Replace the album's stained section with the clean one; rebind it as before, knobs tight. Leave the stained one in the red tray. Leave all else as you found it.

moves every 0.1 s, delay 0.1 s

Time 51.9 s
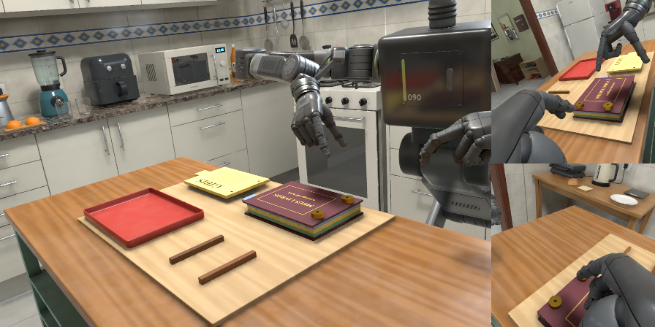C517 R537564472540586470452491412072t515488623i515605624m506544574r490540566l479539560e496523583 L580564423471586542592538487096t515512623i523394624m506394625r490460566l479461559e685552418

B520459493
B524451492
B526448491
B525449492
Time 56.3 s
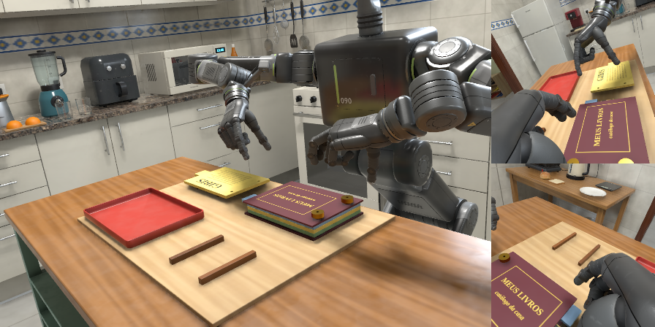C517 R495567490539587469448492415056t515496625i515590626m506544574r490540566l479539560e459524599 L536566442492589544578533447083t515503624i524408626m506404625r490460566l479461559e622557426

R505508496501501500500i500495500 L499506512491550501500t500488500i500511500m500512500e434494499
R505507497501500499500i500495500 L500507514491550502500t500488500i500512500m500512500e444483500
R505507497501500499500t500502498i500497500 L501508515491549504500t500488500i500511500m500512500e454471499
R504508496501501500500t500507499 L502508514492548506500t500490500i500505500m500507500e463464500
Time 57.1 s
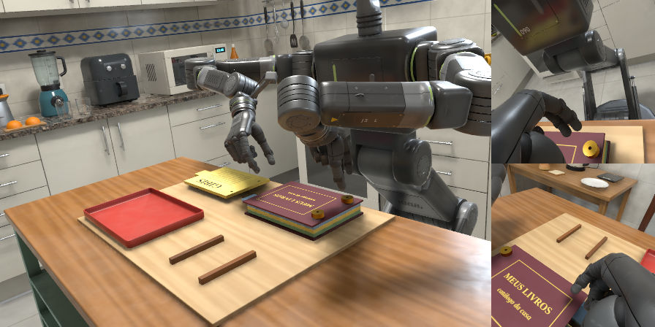C517 R499575486540587471447496415030t515514625i516574625m506544574r490540565l479539559e458527591 L537574451520598505451515414041t515482625i524427626m506426625r490460566l479461559e586531426

R505508496501501500500t500499500i499506501m500500501 L504508510501550509500t500499500i500501500m501501500r500500499l500501500e482468509
R505508496501501500500m500501500l500500501 L504506509502551509500t499502501i500497501r500500501l500500501e484463511
R505507495501501500500i500503500 L503504506504549508500m500497501r500500501e490457512
R505508495 L503503504504541506500e493465511
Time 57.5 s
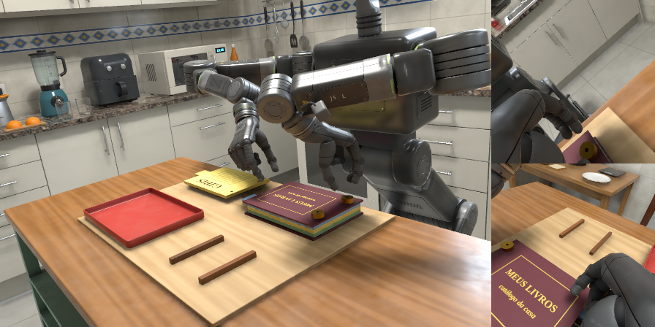C517 R500578484539588472446498416033t515513625i515579626m506544574r490540566l479539560e458528587 L537578454506600496405505470036t515479624i524428625m507428625r490460566l479461560e580515431

R505508495501500500500 L503503504504532504500e499483505
R504507496502500500500 L502501503503519502500e501495501
R504509496
R503509497
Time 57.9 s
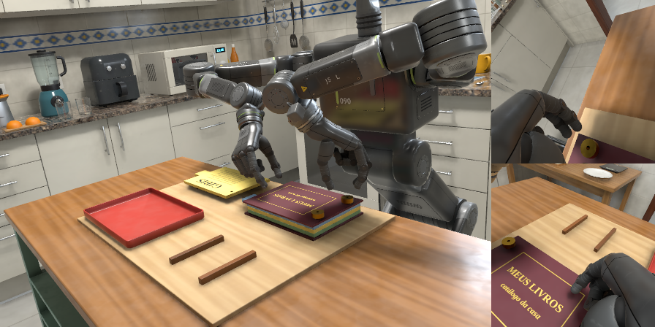C517 R502582482540588474446500416034t515513625i515580626m506544574r490540567l478539560e458530584 L538579456500600500400500510038t515480625i524427626m506427625r490460566l478461560e579510432

R502510499
R501509500
R501509501
R501505501
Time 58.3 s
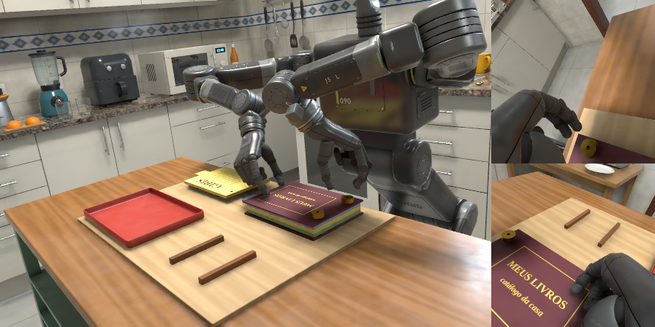C517 R502587481540588474446500416034t515513625i515580626m506544574r490540567l478539560e458533583 L538579456501600500400501509038t515480625i524427626m506427625r490460566l478461560e579510432

Rt499501500
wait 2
Rt498501500
Ri499499500
Rt497501500 L501499499
hold
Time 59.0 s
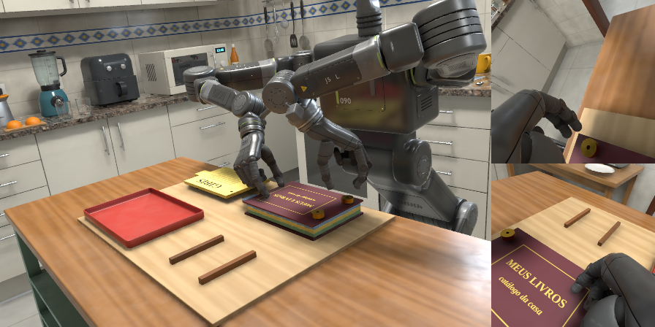C517 R502587481540588474446500416034t516513624i515580626m506544574r490540567l478539560e458533583 L538579456501600500400501509038t515480625i524427626m506427625r490460566l478461560e579510432

Rt497501500
hold
hold
Rt497502500 L503504500
Rt496502500 L504509500
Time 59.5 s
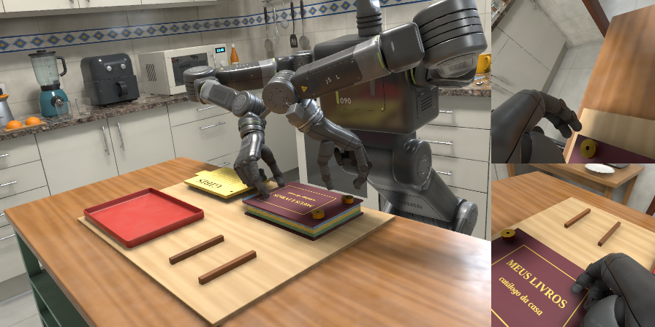C517 R502587481540588474446500416034t516513624i515580626m506544574r490540567l478539560e458533583 L538579455501600500400501509038t515480625i524427626m506427625r490460566l478461560e579511432

L504512500
L503512500500500501500
L502511500
L501509500
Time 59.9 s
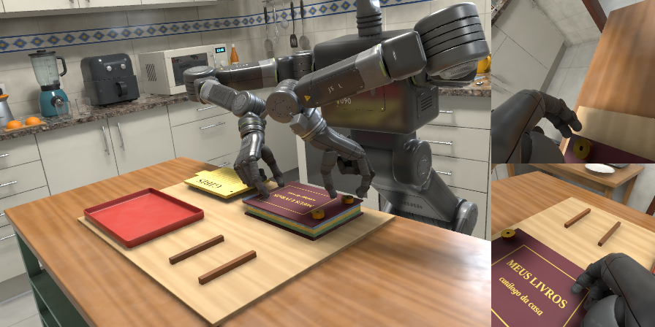C517 R502587481540588474446500416034t516513625i515580626m506544574r490540567l478539560e458533583 L539584455500600500400500509038t515480625i524427626m506427625r490460566l478461560e580513431

Ri500499499
hold
L501499500
Rt495502499
Ri500501501 Lt500496500i500503500m500503500
Lt500490500i500509500m500508500
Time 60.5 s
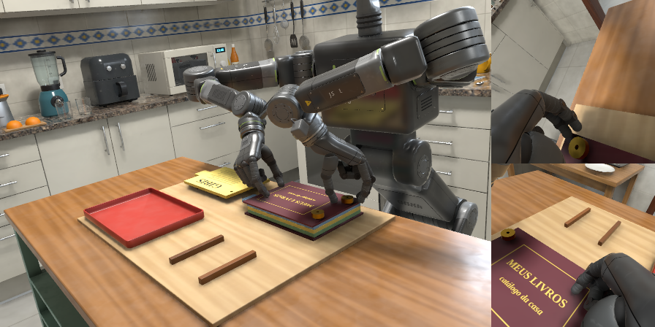C517 R502587481540588475446500416033t516514624i515579625m506544574r490540567l478539560e458533583 L539586455500600500400500509038t515479625i524427626m506427625r490460566l478461560e580515431

L500499500500499500500t500488500i500513500m500512500
L500499500500498500500t500497499i500502499m500501499
Lt501493498i500502499m500501499r500500498l500500498
Rt495502500i500501500 L501499501500498500500t502489496i499503498m500502498r500500497l501500497
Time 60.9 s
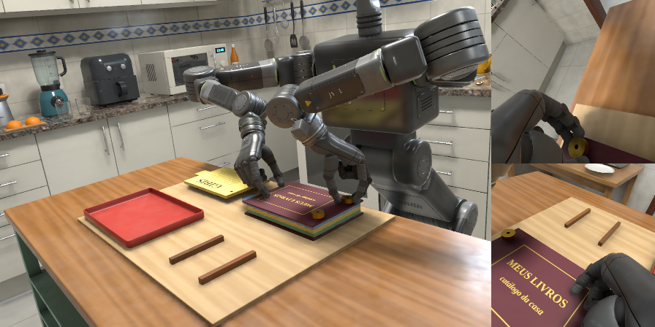C517 R502587481540588474446500416033t515513624i515579625m506544574r490540567l478539560e458533583 L539586455500600500400500507022t514472624i524436625m506434625r490460566l478461560e579515431

L501499501500494500500t502486496i499505498m500505498r500500497
L502499500500484500500i499505499m500505499r500500497l501499497e504500498
L502499500500472500500t501488497r500500497
L502498500500459500500r500500497l500500498e515502493
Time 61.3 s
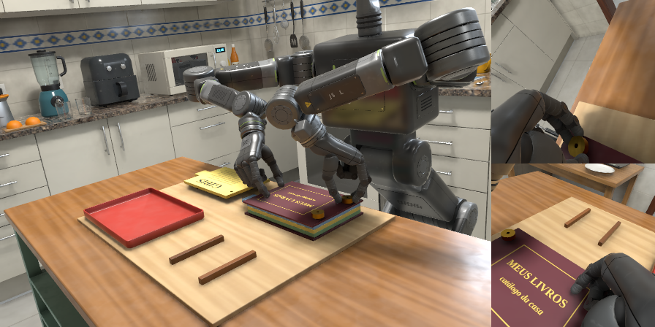C517 R502587481540588474446500416033t515513624i515579625m506544574r490540567l478539560e458533583 L539586455500600500400500491018t515469624i523437625m506436624r490460562l479460556e581515430

Rt495502500i500502500 L502499501500449500500t502487497r500500497l500500498
L502499501500445500500i499505498m500505498l500500498e530505488
L502499501501444500500t502487496r500499497l500499498
L501499501501444501500e541500489
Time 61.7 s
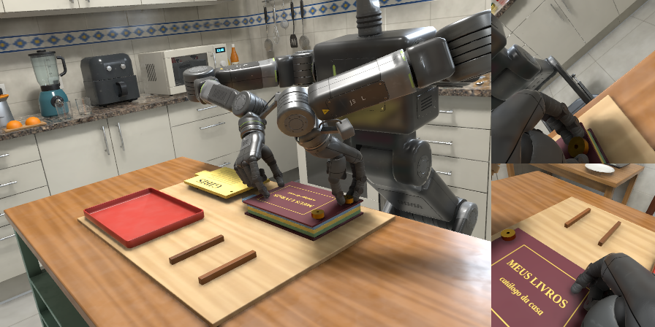C517 R502587481540588475446500416034t515513624i515581625m506544574r490540567l478539560e458533583 L539586455500600499432500427017t515469624i523438625m506437624r490460559l479460554e593517426

Rt495503500i500499500 L501499501500444501500t502486496i500505499l500499498
L501499501500443500500
L501499501501444500500t501491498i500503500m500503500r500499499e550498496
L500499501500445500500t501489497m500504499l500499499
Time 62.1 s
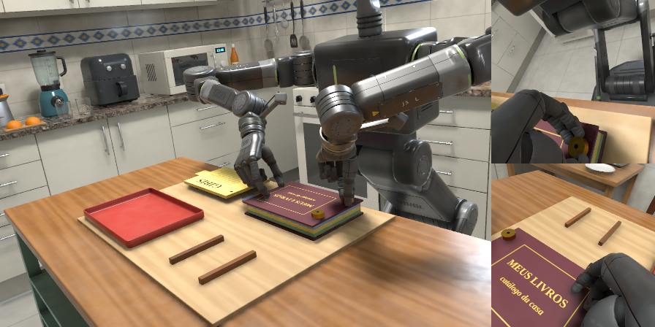C517 R503587481540588475446500416033t515514624i515580625m506544574r490540567l478539560e458533583 L539586455500600500507500400017t514469624i524438625m506436624r490459557l478459551e613517423

Rt496502500 L500499501500446501500t502488497i499504499r499499499e545492504
L500499501500452501500t502489497i499504499r499499499
L500500501500458500500t502488497m499505498r500498499
L499500501500462500500t503487496i499505498m499506497e514478508
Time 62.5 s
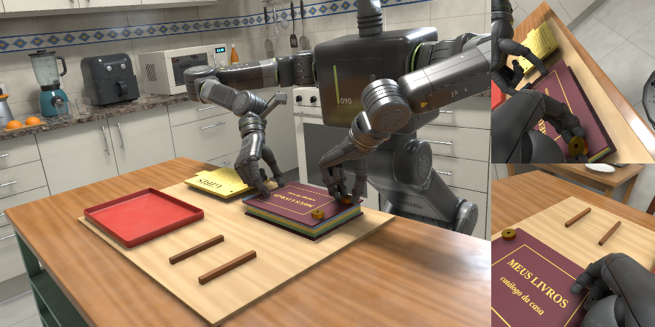C517 R503587481540588475446500416033t514514625i515580625m506544574r490540567l478539560e458533583 L540586455500600500573500431017t514469624i524437625m507436625r490458556l478458551e628513425

L499500500500467500500t502491498i499503499m500504499r500499500
Rt496501500 L500500500500471500500t502490497i499504499m500504499e504482506
L500500501500473500500t502491498i499503499m500503499e505496502
L500500501500473500500e506509498
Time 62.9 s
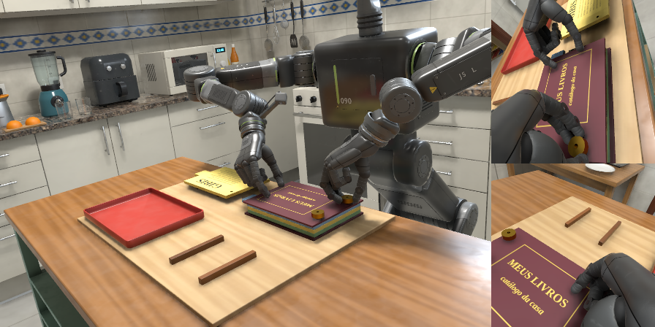C517 R503587481540588475446500416032t515515625i515580625m506544574r490540567l478539560e458533583 L540586455500600500594500467018t515469624i524437625m506436625r490457556l478458551e630506427

L499500500500470500500t502490497i499504499m500505498e504520495
Rt496500500 L499500500500466500500t502489497m500506498e499525493
L499500499500463500500t502487496i499505499e491527492
L499499499500457500500e476524490
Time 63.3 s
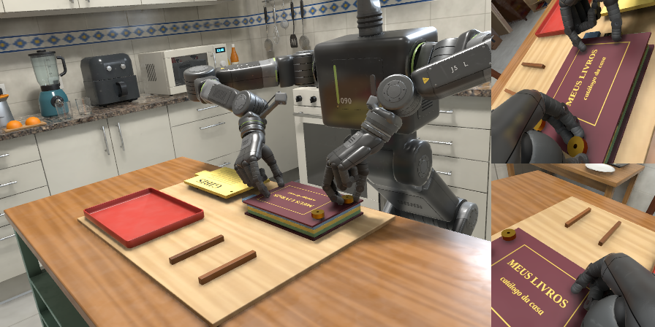C517 R503587481540588475446500416033t515514625i515580625m506544574r490540567l478539560e458533583 L540586455500600500599500516017t515468624i523437625m506436624r490457556l478458551e630515425

Rt497500500 L499499499499450500500
L499500499499445500500t501489497
L499499499500444500500t500488496i499506498e433491502
L500499499500444500500e434489508
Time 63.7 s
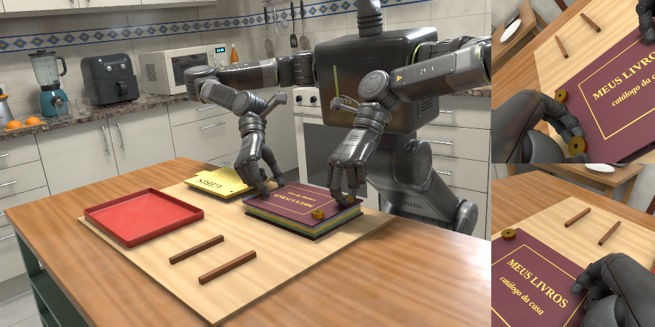C517 R503587481540588475446500416033t515514625i515580625m506544574r490540567l478539560e458533583 L539586455500600500562500578017t516469624i523437625m506436624r490457556l478458551e608517423

Rt496500499 L500499499499444499500
L501500499500444499500t501488497i500503499e446486517
Re500504499 L501499499500445499500i500504499e455469523
Rt496500500 L501499499499450499500t501487496e464469523
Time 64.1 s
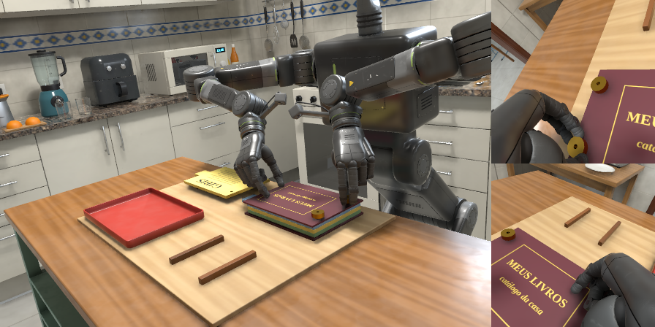C517 R502587481540588475446500416034t515513624i515580625m506544574r490540567l478539560e458533583 L539586455500600501487499599017t515469624i524438625m506436624r490457556l478458551e585510430

L501499500499458500500i499504499e477479517
Rt495500500 L502499500500474500500
hold
hold
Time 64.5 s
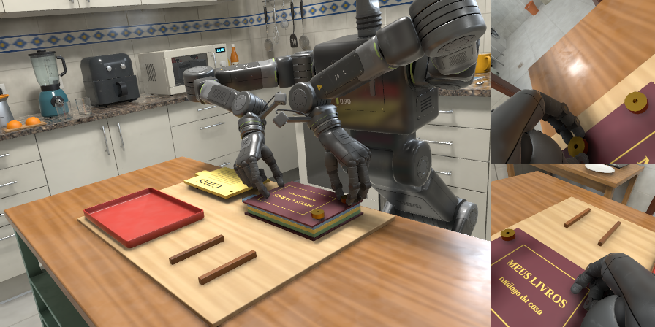C517 R502587481540588474446500416034t516513624i515580625m506544574r490540567l478539560e458533583 L539586455500600500440500580017t515469624i524438625m506436625r490457556l478458551e579505434

Rt495501500 L502499500500502500500t501489497i499504499
L502499500500505500500t500495499i500502499m500502499
L502499499500516500500t500501500i500499500m500499500
L502498499501529500500
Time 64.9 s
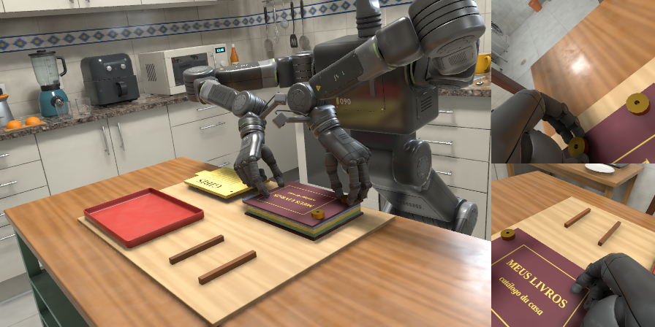C517 R502587481540588474446500416033t516513624i515580625m506544574r490540567l478539560e458533583 L539586455500600500442500581017t515469624i524438625m506436625r490457556l478458551e579505434

Rt494501500 L501498500501542500500t499501499i500498500m500498500e520492494
L501498500500551500500t499501499i500497500m500497500
L501498500500556501500t499503500i500496500m500495500e542492488
L501499500500557501500m500497500
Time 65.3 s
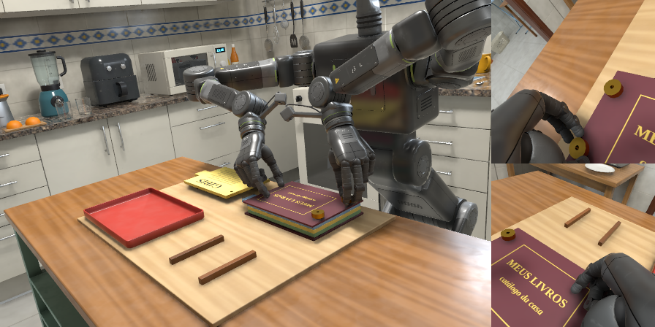C517 R502587481540588474446500416033t515514624i515580625m506544574r490540567l478539560e458533583 L539586455501600500493500600022t515472624i524435625m506434625r490457556l478458551e587502432

L501499501500557500500i500498500m500499500e563514482
L501499501500556500500i500498500r500502502l500501502
L501499500500555501500t500501500m500500501r500501503l500501503
L501499500500551501500t500501500r500502507l500501503
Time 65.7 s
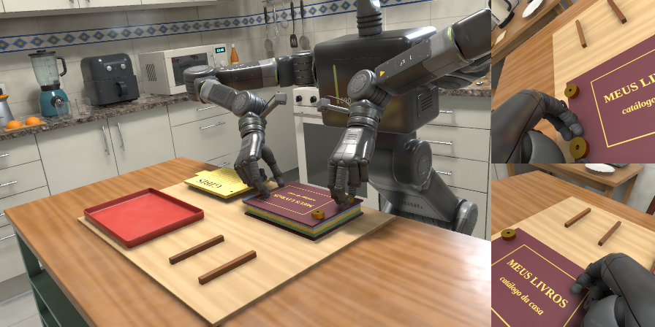C517 R503587481540588475446500416033t515514624i515580625m506544574r490540567l478539560e458533583 L539586455501600500575499566028t515475624i524432625m506431625r490458557l478458552e618508425

L500499500500546501500m500499500r500500505l501502505e542505504
L499499501501539501500t500501500m500499500r500501502l501501503
L499498501501534500500i500499500r500500502l500500503
L499498500500532501500r500500502l500500502
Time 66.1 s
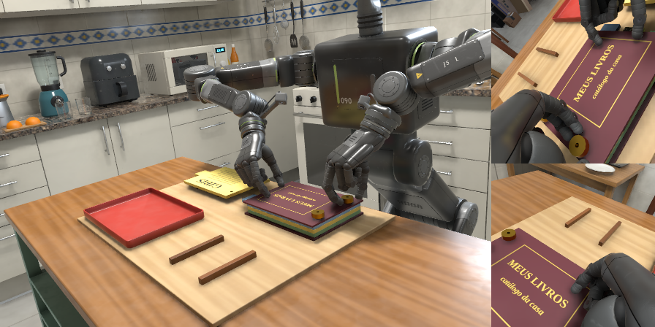C517 R503587481540588475446500416033t514514624i515580625m506544574r490540567l478539560e458533583 L540586455501600500600499509030t515476624i524431625m506430625r490459562l478460556e631508427

Rt496500500 L499498499500531501500r500500502e504505500
L499499499500529500500r500500502e503517496
L500500500500529500500l501500501e501524494
L500500501500532500500r500501501e496528493
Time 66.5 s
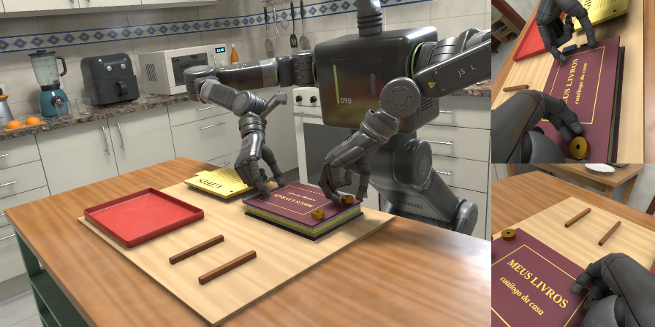C517 R503587481540588475446500416033t515514625i515580625m506544574r490540567l478539560e458533583 L539585455501600500594499466031t515476624i524430625m506430625r490459565l478460558e632513426

Re500504501 L500499501500538500500r500501501e490532492
Rt496500499 L500499501501542500500l500501501
L500499501501548501500
L500499502500553501500
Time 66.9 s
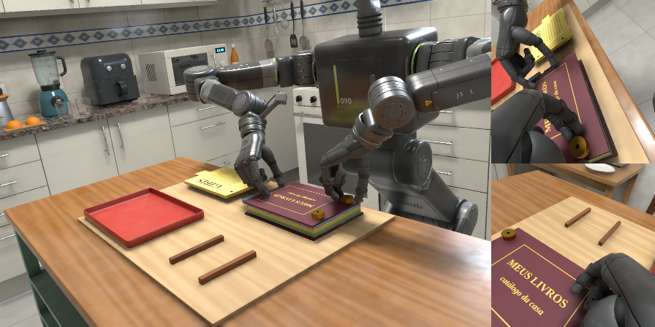C517 R503587481540588475446500416033t515513624i515580625m506544574r490540567l478539560e458533583 L539585455501600500561500421031t515476624i524430625m506430625r490460566l479461559e624523423

Rt496500500 L499499502500556500500e450503498
L499499501500557500500
L500499501500556500500e450500504
L501500501499556500500e452497507
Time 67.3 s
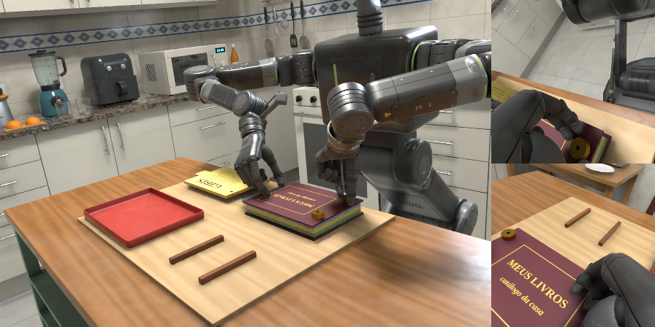C517 R503587481540588475446500416034t515513624i515580625m506544574r490540567l478539560e458533583 L539585455500600501484501401031t515476624i524430625m506430625r490460566l478461560e603524423

L500499500499555500500e456491510
L500499500499556500500
L501500500499556500500e465493512
Rt496501500 L501501500499555500500e471483513
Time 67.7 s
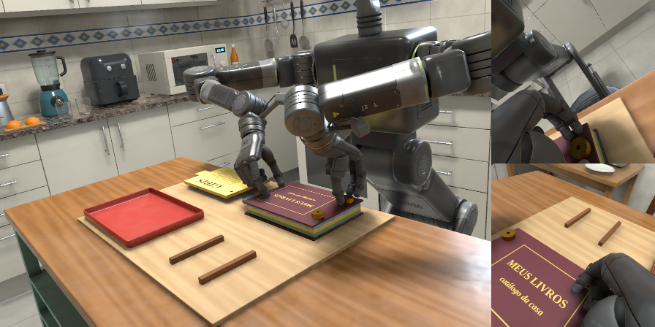C517 R502587481540588475446500416034t515513624i515580625m506544574r490540567l478539560e458533583 L539585455500600501417500444031t515476624i524430625m506430625r490460566l478461560e587522427

L500500500499549500500e478480512
L500500500499540500500
L501500500499523500500
hold
